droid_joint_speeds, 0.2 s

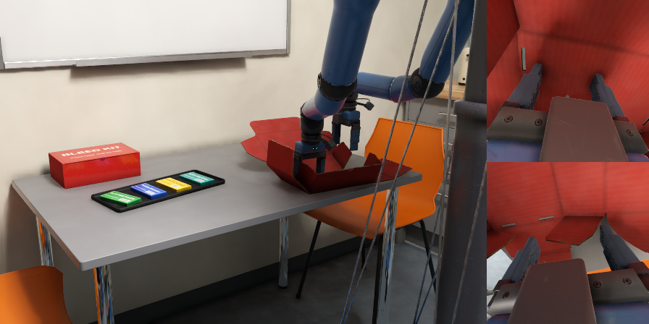R joints 1 17 75 0 -92 -83, 536 -220 825, 0 0 -100, 99 -14 0, 92. L joints -30 25 47 -1 -70 23, 502 -26 745, 4 -1 -100, -14 -99 0, 75. Torso joints 747. Base. Camera -744 1088 1265, 79 -54 -27, -57 -83 0

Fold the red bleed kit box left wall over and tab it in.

[-0.02, -0.16, 0.22, 0.01, -0.13, 0.02, 0.02, 0.00, 0.01, -0.02, 0.00, 0.01, 0.00, 0.20, 0.000, 0.000, 0.000, 0.00]
